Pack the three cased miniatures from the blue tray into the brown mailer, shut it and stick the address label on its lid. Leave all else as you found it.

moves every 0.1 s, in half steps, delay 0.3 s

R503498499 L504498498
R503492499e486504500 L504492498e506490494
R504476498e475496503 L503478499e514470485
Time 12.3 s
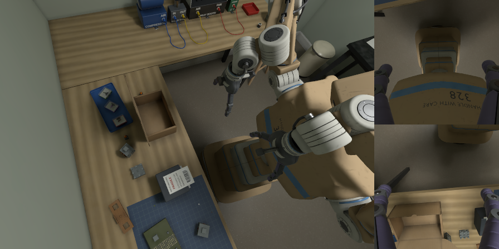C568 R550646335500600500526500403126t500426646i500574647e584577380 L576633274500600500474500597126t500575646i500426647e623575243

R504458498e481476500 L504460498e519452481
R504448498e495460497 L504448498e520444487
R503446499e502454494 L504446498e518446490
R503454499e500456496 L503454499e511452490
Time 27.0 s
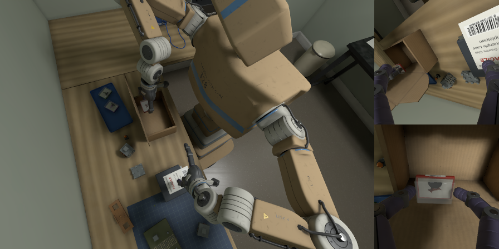C568 R472678340484598493539500408053t500462646i500532646e466582389 L513665271475580555487553416126t500575646i500426647e588604223

R488554497
R491556499
R496556500499498502500
R497552501e490536479
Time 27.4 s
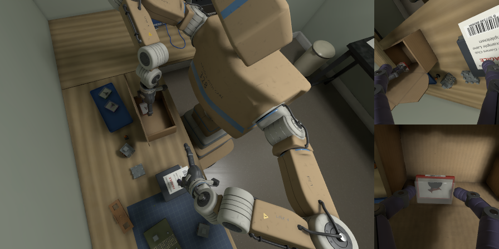C568 R471683339484599493540500408053t500462646i500532646e464587386 L513665271475580555487553416126t500575646i500426647e588604223

R499544502e491532485
R501534503e493526489
R502526504e496520491
R502512504
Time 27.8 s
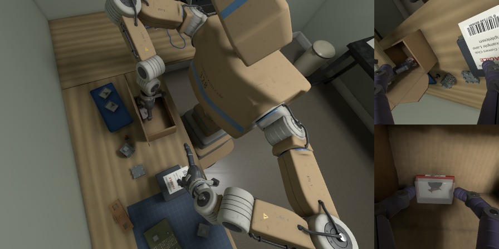C568 R469696338484598493541500409053t500462646i500532646e461595382 L513665271475580555487553416126t500575646i500426647e588604223

hold
R501502503
hold
Rt500508499i500488498
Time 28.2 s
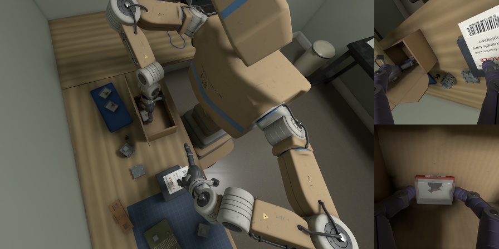C568 R469702338484598493541500409053t500462646i500532646e460599380 L513665271475580555487553416126t500575646i500426647e588604223

R501500503t500503500i500496500
R501498503t500499500i500501500
R501496503t500497500i500503500
R501494503t500495500i500505500
R501480503t500488500i500515500
R502462504t500492500i500513500
R503440502t500497500i500509500
R501424503i500503500
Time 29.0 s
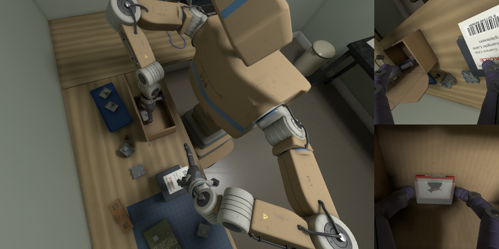C568 R469702338484598493541500409059t500459646i500535646e460598380 L513665271475580555487553416126t500575646i500426647e588604223

R501412506
R501408513500502500500e521440537
R504396531500508500500e525434554
R505390548501514498500e526436571
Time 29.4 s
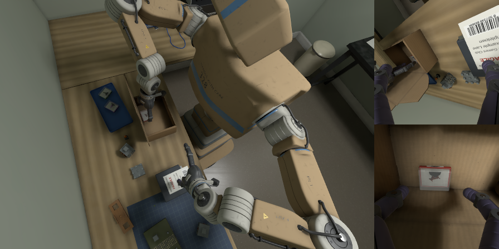C568 R469691338484598493541500409078t500452646i500547646e462591384 L513665271475580555487553416126t500575646i500426647e588604223

R504390564501520498500
R501392574501522498500
R493398583501524498500
R482406588502526497500
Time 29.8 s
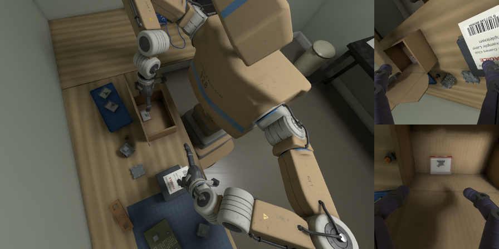C568 R469670343483598493536500407078t500452646i500547647e467578396 L513665271475580555487554416126t500575646i500426647e588604223

R462420590502528497500e537474587
R439436585501530498500e538482571
R411464569503530499500e514498542
R394498549503530499500e493508503
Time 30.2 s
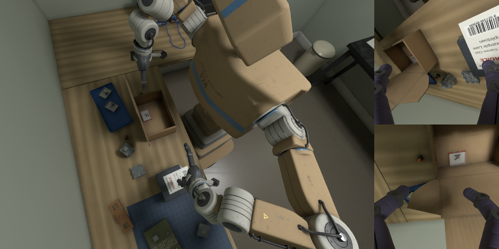C568 R468649359483599496520499402078t500452646i500547647e472570416 L513665271475580555487554416126t500575646i500426647e588604223

R382526522503530499500e478510472
R384548500503528502500e464520449
R396564477502528504500e450534430
R408578458501528506500e443550419
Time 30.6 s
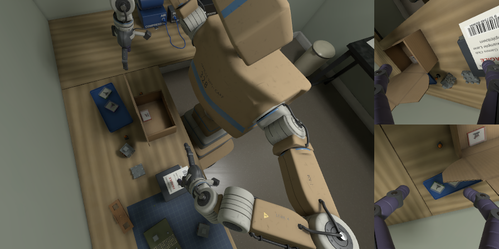C568 R451641373485599499500499400078t500452646i500547647e476569427 L513665271475580555487553416126t500575646i500426647e587604223

R432588443501528506500
R454598431500530504500
R481600426500528504500
R498604428500524504500
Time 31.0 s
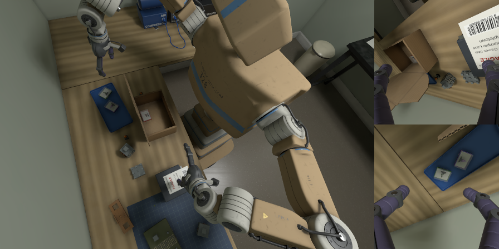C568 R430653369486599503480500402078t500452646i500547647e467575414 L513665271475580555487553416126t500575646i500426647e588604223

R510600443501516503500
R513594456499510502500
R511574471499508502500
R508548484
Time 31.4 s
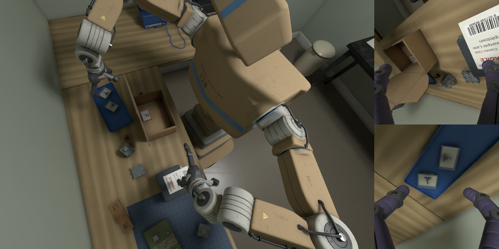C568 R424674354485599507461501408078t500452646i500547647e459588396 L513665271475580555487553416126t500575646i500426647e588604223

R506522494
hold
hold
hold
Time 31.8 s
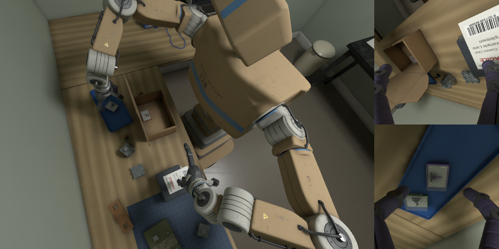C568 R426689347485599508456501410078t500452646i500547647e457598388 L513665271475580555487553416126t500575646i500426647e588604223

R495514508t500512500i500488500
R488530511499502502500
R488538511t500512500i500488500
R492536509t500511500i500488500e486538503
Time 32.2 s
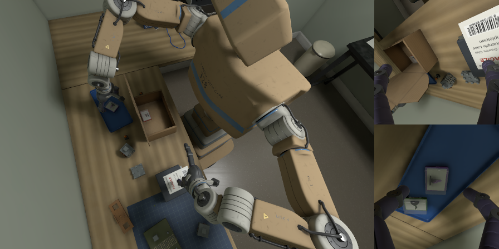C568 R426690347485599508456500410078t500452646i500547647e457599388 L513665271475580555487553416126t500575646i500426647e588604223

R498534506t500511500i500488500e487540501
R501528506t500501500i500498500e491532499
R501514503t500505499i500492498
Rt500507499i500490498
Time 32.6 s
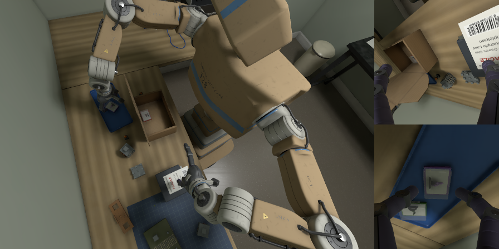C568 R424698348484598508455500411050t500467646i500533647e454604388 L513665271475580555487553416126t500575646i500426647e588604223

Rt500508498i500489497
Rt500508498i500488497
R502496501t500509498i500486497
R503478502t500510497i500485496
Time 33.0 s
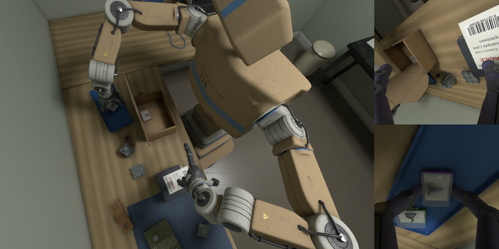C568 R424701349484598508455500411039t500472646i500528646e453608388 L513665271475580555487553416126t500575646i500426647e588604223

R502454504
R500428507500496500500
R498408511498490499500
R493392522498482499500
R491384537501476498500
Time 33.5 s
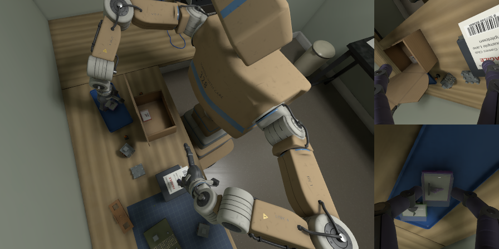C568 R424696349484598508455500411039t500472646i500528646e454605389 L513665271475580555487553416126t500575646i500426647e588604223

R491382551501472498500e525430547
R496390562501470498500e532428554
R512394571501470498500e538430567
R532404572501472498500e539440572
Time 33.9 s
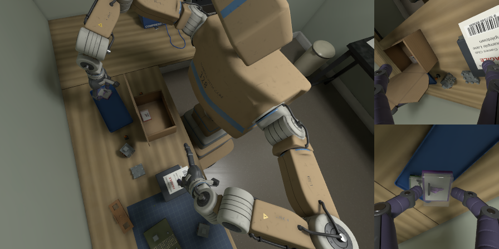C568 R422674354484599505468499405039t500472646i500528646e456593396 L513665271475580555487553416126t500575646i500426647e588604223

R558416570501474498500e550442579
R579430562501474498500e552452578
R600448547501474498500e548466573
R616464531501476498500e541478562
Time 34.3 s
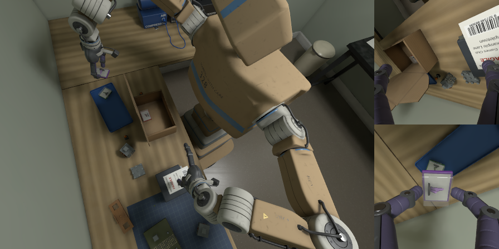C568 R426653368484599501489499401039t500472646i500528646e464578412 L513665271475580555487554416126t500575646i500426647e588604223

R622486509501476498500e529486540
R620506486501476498500e513492513
R612528462501476498500e497496479
R598544442501478498500
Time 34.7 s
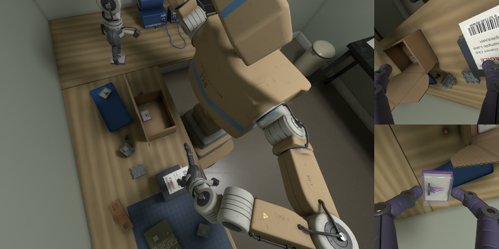C568 R447643376483599498507499400039t500472646i500528646e474571429 L513665271475580555487553416126t500575646i500426647e588604223

R585558426501478498500
R569566418499478497500
R556578415498478499500
R548584417498478499500e482522379
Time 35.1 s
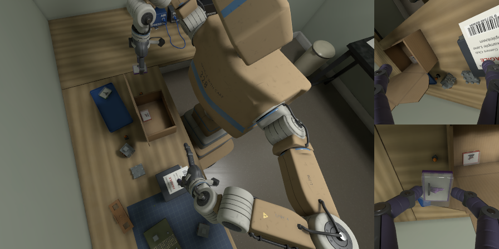C568 R468650367483598496524500403039t500472646i500528646e475569426 L513665271475580555487553416126t500575646i500426647e587604223

R538582429497484498500e486532392
R527578446497492498500e485540408
R519564462
R512544477
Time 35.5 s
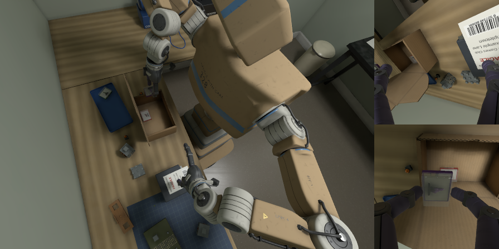C568 R478665350483598494539501408039t500472646i500528646e472570403 L513665271475580555487553416126t500575646i500426647e587604223

R508522491
hold
R502500501
hold
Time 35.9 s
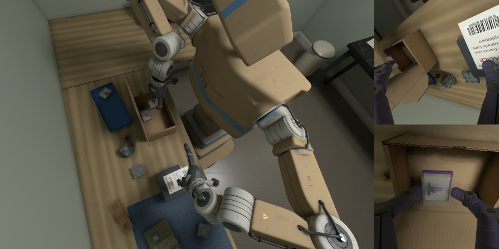C568 R482677343484599493541500409039t500472646i500528646e470577388 L513665271475580555487553416126t500575646i500426647e587604223

R501502503
R507514504
R510530506499498502500
R515546507
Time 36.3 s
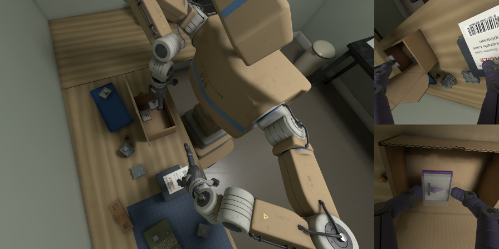C568 R482678343484599493541500409039t500472646i500528646e470578387 L513665271475580555487553416126t500575646i500426647e588604223

R515556507
R512558507
R506556506e491540469
R502552504
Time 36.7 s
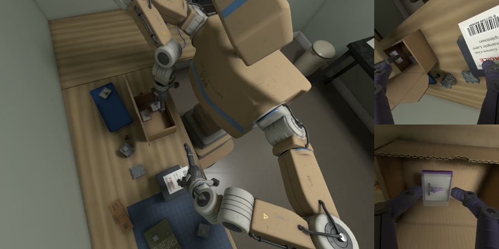C568 R484686344484598492542500409039t500472646i500528646e469581383 L513665271475580555487553416126t500575646i500426647e588604223

R499546502
R496534500
R494524501
R496512502
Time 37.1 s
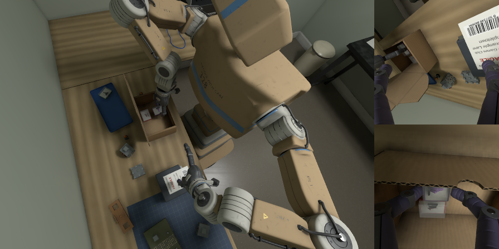C568 R485698344484598493542500409039t500472646i500528646e467590376 L513665271475580555487553416126t500575646i500426647e588604223

hold
hold
hold
R499498502t500508499i500489498
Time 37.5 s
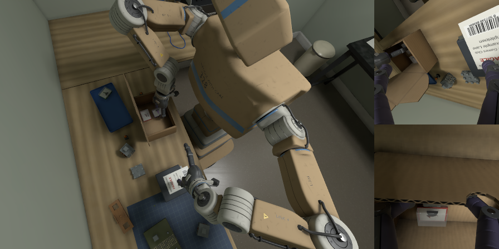C568 R484702344484598492542500409039t500472645i500528646e466595374 L513665271475580555487553416126t500575646i500426647e588604223

R499496502t500503500i500496500
R500492500t500499500i500501500
R502484501t500497500i500503500
R501464503t500495500i500505500
R502442504t500483500i500517500
R502426504t500483500i500516500
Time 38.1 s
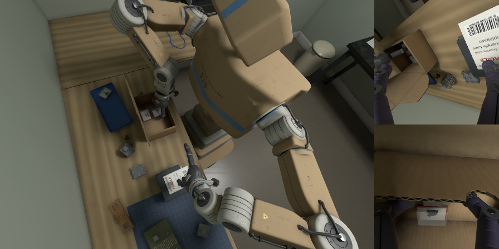C568 R484701344484598492542500409041t500471646i500529647e466594374 L513665271475580555487553416126t500575646i500426647e587604223

R501420506500498500500t500488500e517440544
R493408512500496500500e514436563
R483400523500492500500e510440585
R466406547501484498500e499456613
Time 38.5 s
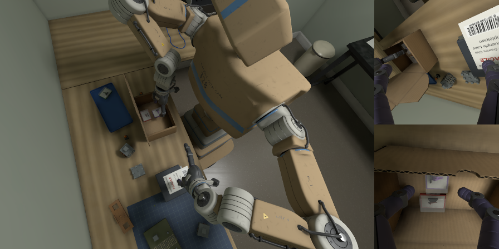C568 R484691344484598492542500409069t500457646i500542647e467587379 L513665271475580555487553416126t500575646i500426647e588604223

R447420568501476498500e491474634
R432438585501472498500e487496643
R424454594503472499500
R420474596502474501500
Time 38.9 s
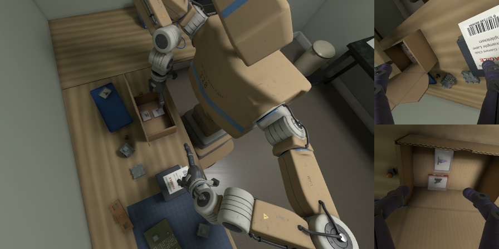C568 R480672348484598491547499412077t500452646i500546647e470574397 L513665271475580555487554417126t500575646i500426647e587604223

R417490594502476501500
R413512592502476501500e494554596
R410528585502478501500
R407542576503478502500
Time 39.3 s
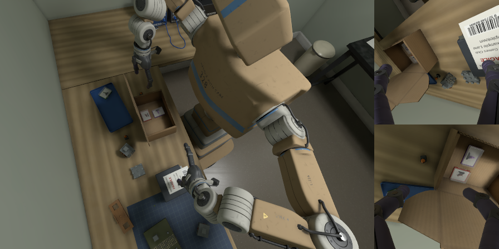C568 R465662366487598488564499423078t500452646i500547646e467577427 L513665271475580555487553416126t500575646i500426647e588604223

R403552564503478502500
R398556537502478504500
R394552511502478504500
R393542475501478506500e454528435
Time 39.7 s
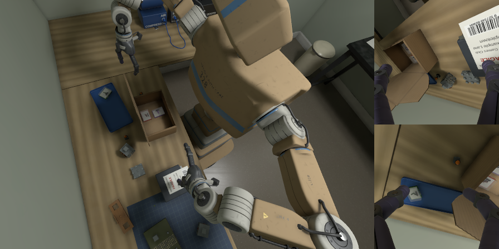C568 R446667383490598486576498435078t500452646i500547646e466589445 L513665271475580555487553416126t500575646i500426647e588604223

R399534446501480506500e448528410
R424542437501484503500e454534412
R448554444501488503500e464538423
R471556463e475536446
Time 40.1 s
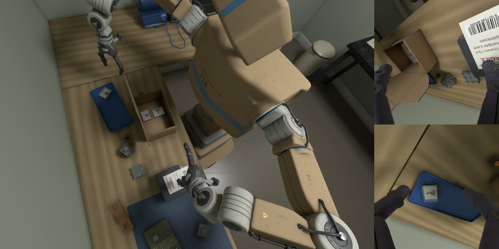C568 R424677385493598484586498448078t500452646i500547646e459597441 L513665271475580555487553416126t500575646i500426647e588604223

R487546483e485528472
R496526495e493514489
hold
hold
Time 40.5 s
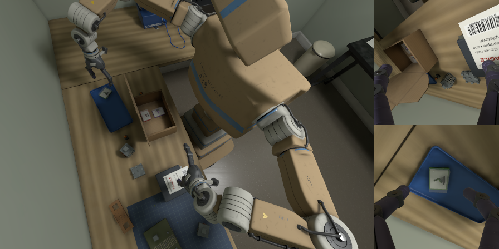C568 R413687374494599484590499456078t500452646i500547646e452603426 L513665271475580555487553416126t500575646i500426647e588604223

hold
hold
hold
R503498499
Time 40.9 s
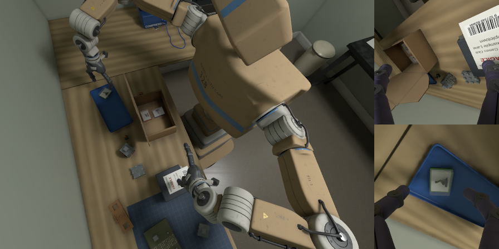C568 R412691373493598484590500456078t500452646i500547646e451605425 L513665271475580555487553416126t500575646i500426647e588604223

hold
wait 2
R502512489t500512500i500488500
R501526479
R501534479501502503500t500511500i500488500
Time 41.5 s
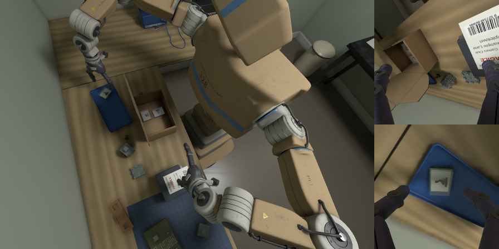C568 R412691373493598484590500456078t500452646i500547646e451605424 L513665271475580555487553416126t500575646i500426647e588604223

R501534487t500512500i500488500
R503532495t500512500i500488500
R502528501t500502499i500496499
R502514501t500506498i500491498
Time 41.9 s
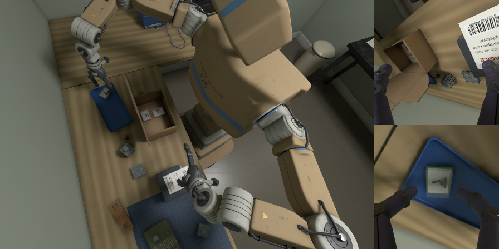C568 R411696369492598484590501455053t500465646i500535647e450607421 L513665271475580555487553416126t500575646i500426647e588604223

Rt500506498i500491498
Rt500508499
Rt500508499i500488498
R502496504t500509498i500487497
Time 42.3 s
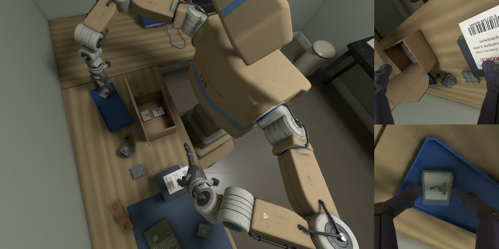C568 R412701369491598484590501455040t500472646i500528646e449611420 L513665271475580555487553416126t500575646i500426647e588604223

R502480504t500510498i500485497
R503456502
R507426504t500511497i500484496
R513406513
R530398531501496498500
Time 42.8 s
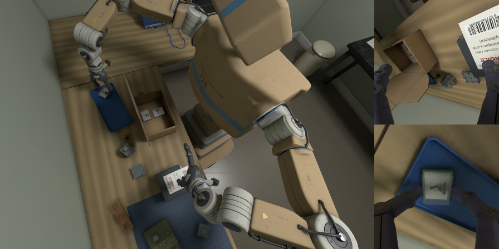C568 R411699369491598484589501455039t500473646i500528646e449610421 L513665271475580555487553416126t500575646i500426647e588604223

R553402548501494498500e531448555
R578416556501492498500
R594430557501492498500
R607442544501490498500e541474566
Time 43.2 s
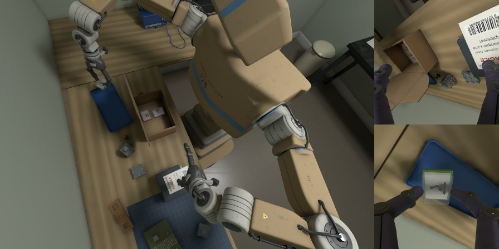C568 R415680373492598484590501457038t500473646i500528646e452602426 L513665271475580555487553416126t500575646i500426647e588604223

R615448528501490498500e541472552
R620450505502490497500
R618452485502490497500
R617456468502490497500
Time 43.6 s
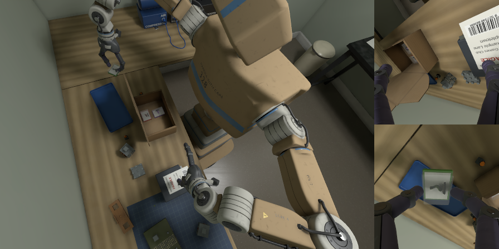C568 R435667383492598483593501462038t500473646i500528646e461595442 L513665271475580555487553416126t500575646i500426647e588604223

R614460454500490496500
R611466437500488496500e511444445
R605474424499488497500e506444423
R593488410499488497500
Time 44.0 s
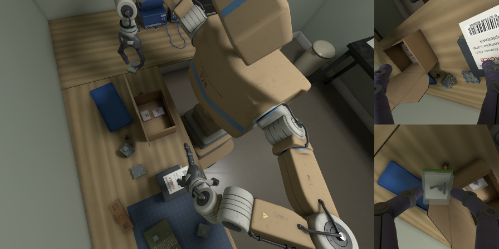C568 R458658379493598484595502468038t500473646i500528646e466589446 L513665271475580555487553416126t500575646i500426647e587604223

R578500400500488496500
R561518389500488496500
R541534386498490496500e496494367
R524550387497490498500
